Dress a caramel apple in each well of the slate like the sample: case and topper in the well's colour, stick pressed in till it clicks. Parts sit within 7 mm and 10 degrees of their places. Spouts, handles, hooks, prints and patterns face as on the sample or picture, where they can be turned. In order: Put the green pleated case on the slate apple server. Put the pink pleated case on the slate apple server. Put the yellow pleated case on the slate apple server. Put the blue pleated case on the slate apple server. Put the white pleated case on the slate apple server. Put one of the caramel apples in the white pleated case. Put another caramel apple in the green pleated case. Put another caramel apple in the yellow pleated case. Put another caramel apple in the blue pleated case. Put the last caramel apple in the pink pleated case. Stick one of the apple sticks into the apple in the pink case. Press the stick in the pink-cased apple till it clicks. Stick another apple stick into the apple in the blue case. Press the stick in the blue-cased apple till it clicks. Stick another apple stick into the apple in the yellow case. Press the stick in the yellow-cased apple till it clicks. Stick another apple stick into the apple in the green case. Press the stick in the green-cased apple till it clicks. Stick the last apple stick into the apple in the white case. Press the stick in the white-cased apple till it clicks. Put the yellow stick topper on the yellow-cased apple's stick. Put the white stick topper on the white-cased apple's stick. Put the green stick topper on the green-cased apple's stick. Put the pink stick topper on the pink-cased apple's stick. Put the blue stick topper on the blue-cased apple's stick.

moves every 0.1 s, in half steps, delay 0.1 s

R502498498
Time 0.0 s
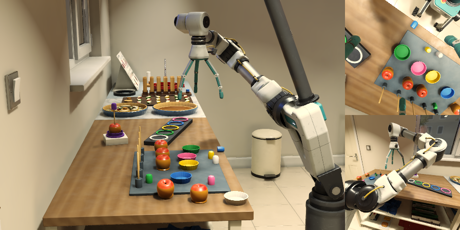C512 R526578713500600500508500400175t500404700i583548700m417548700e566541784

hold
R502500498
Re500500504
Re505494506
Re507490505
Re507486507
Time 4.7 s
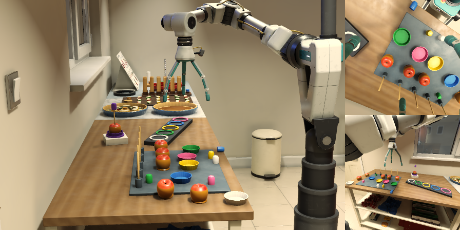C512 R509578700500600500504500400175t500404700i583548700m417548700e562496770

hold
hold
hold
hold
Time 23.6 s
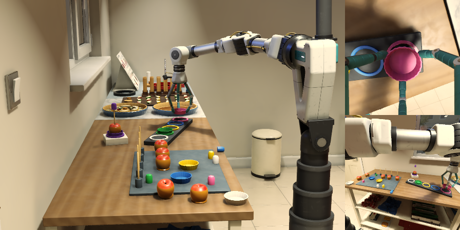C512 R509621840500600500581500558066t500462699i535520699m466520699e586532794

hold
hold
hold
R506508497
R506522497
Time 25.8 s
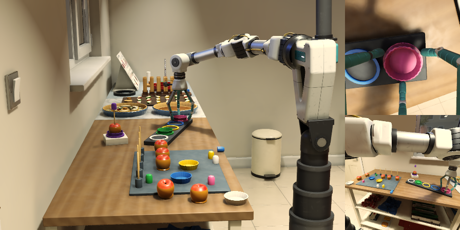C512 R510630840500600500581500558083t500452699i541524699m458524699e585535793

R505434469
R506422441t500499500
R505428405
R506442379
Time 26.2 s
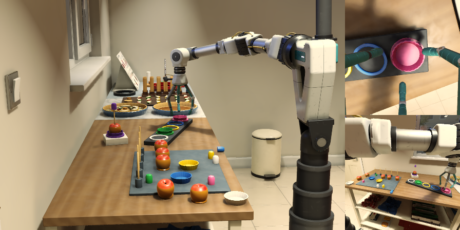C512 R510620833499600500581500558088t500450699i543525699m457525699e592532795

R506456361
R506466353
R505474349
R507480349
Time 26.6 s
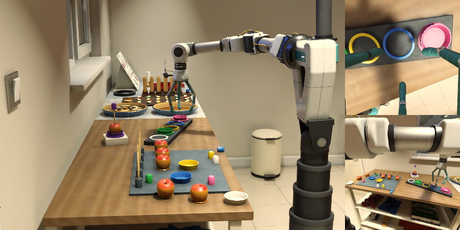C512 R510615811500600501581500559088t500450699i543525699m457525699e599532797

R507486349e504496504
R507490347e494494501
R505494347e486490499
R505496345e478490496
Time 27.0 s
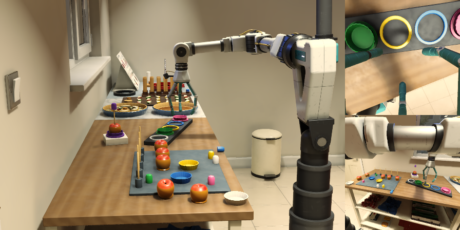C512 R511613788500600501581500558088t500450699i543525699m457525699e600531797

R505498347e469488493
R507498347e461486490
R507498347e454482486
R505496347e446478481
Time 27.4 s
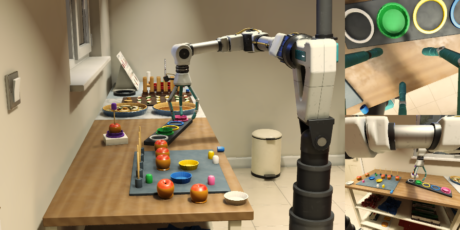C512 R511613764500600501581500558088t500450699i543525699m457525699e594529796

R505496347e436478478
R505496349e429476473
R505498349e422476467
R507498349e418474462
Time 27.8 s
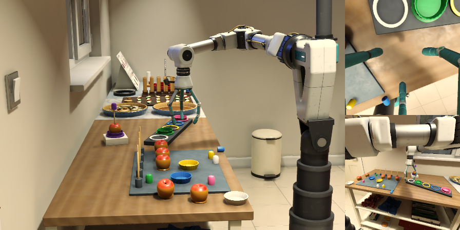C512 R512613741500600501581500558088t500450699i543525699m457525699e583525792

R507498347e413470454
R507498347
R507498347
R505496347
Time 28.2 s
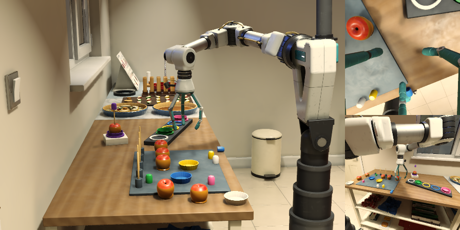C512 R512613717500600501581500558088t500450699i543525699m457525699e567520783

R505496347e404478423
R505498347e405482417
R505500349e406482405
R507504349e410490400
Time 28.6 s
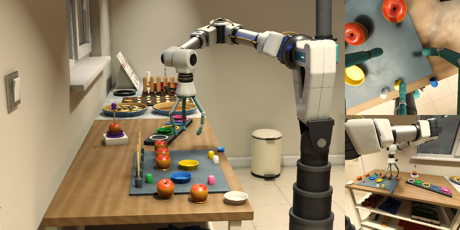C512 R513613694500600501581500558088t500450699i543525699m457525699e551516769

R507512349e413496394
R507518351e419500389
R506526355
R505530367
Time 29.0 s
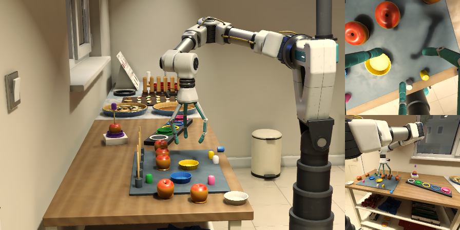C512 R513616671500600501581499558088t500450699i543525699m457525699e538515751

R504536399
R504536433
R503528466
hold
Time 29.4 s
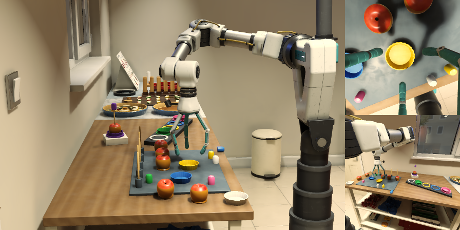C512 R514622658500600501581499558088t500450699i543525699m457525699e531518739

hold
hold
hold
hold
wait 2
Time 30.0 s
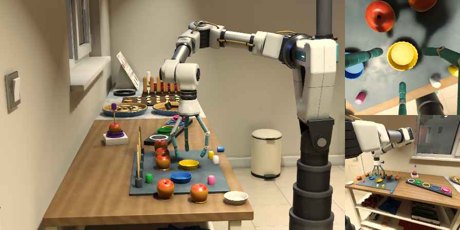C512 R514623657500600500581500558088t500450699i543525699m457525699e531519739

R502500500
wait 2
R500512500
R500524500t500503500i498499500m502498500
R500540500i497498500m503498500
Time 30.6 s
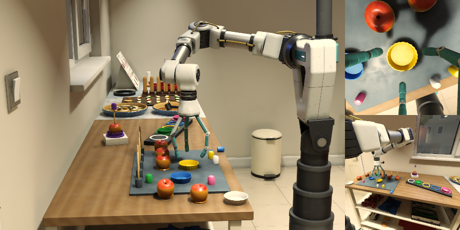C512 R514624658500600500581500558087t500451699i543525699m457525699e531520739

R500546500t500506500i492495500m508496500
R502544498t500501500i499500500m501500500
R502538498t500501500i500501500m499500500
R502524498t500499500i502501500m498501500
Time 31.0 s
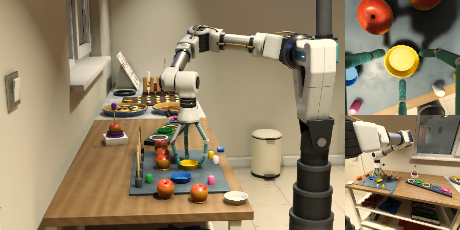C512 R513631658500600500581500558079t500454699i539523699m460523699e530524738

hold
hold
Rt500503500i498499500m502499500
Rt500505500i496498500m504498500
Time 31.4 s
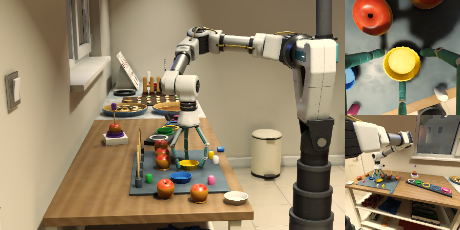C512 R513633658500600500581500558078t500455699i539523699m460523699e530525738

Rt500505500i496498500m504498500
Rt500505500i496498500m504498500
Rt500505500i496498500m504497500
Rt500505500i496497500m504497500
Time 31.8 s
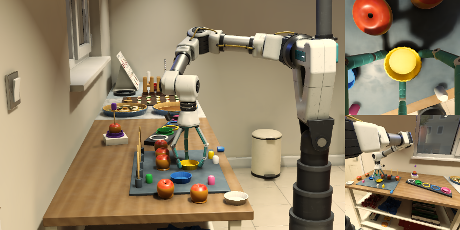C512 R513633658500600500581500558067t500461699i535521700m465521700e530525738

Rt500502500i497498500m503498500
Rt500505499i493495499m508496499
hold
hold
R502480500
